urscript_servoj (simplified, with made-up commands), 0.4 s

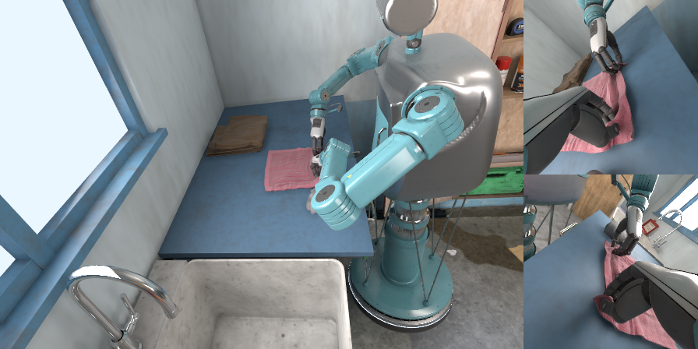R joints 34 68 -55 125 80 -46 -33, 335 -197 867, 1 4 -100, 24 97 4, 8, tips 17 39 121, 21 58 123, 4 67 124. L joints 67 31 -99 127 26 -59 52, 328 -7 866, 2 -3 -100, -55 83 -4, 6, tips 17 -43 120, 21 -63 124, 4 -64 123. Torso joints 327. Base. Camera 316 922 1634, 20 -77 -61, -98 -12 -17
right: servoj([0.5889, 1.1826, -0.9641, 2.1747, 1.3943, -0.8103, -0.5827])
right: rq_move(233)
right: set_thumb([0.017, 0.039, 0.121])
right: set_index([0.021, 0.058, 0.123])
right: set_middle([0.004, 0.067, 0.124])
left: servoj([1.1777, 0.5440, -1.7305, 2.2103, 0.4493, -1.0287, 0.9024])
left: rq_move(240)
left: set_thumb([0.017, -0.043, 0.120])
left: set_index([0.021, -0.063, 0.124])
left: set_middle([0.004, -0.064, 0.123])
set_torso([0.327])
set_base([0.000, 0.000, 0.0000])

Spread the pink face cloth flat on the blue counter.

right: servoj([0.5854, 1.1936, -0.9637, 2.1763, 1.3956, -0.8102, -0.5879])
right: rq_move(216)
right: set_thumb([0.016, 0.031, 0.123])
right: set_index([0.021, 0.060, 0.125])
right: set_middle([0.004, 0.063, 0.124])
left: servoj([1.1798, 0.5450, -1.7298, 2.2085, 0.4562, -1.0265, 0.9001])
left: rq_move(217)
left: set_thumb([0.015, -0.034, 0.124])
left: set_index([0.021, -0.064, 0.125])
left: set_middle([0.004, -0.064, 0.125])
set_base([0.000, 0.000, 0.0002])
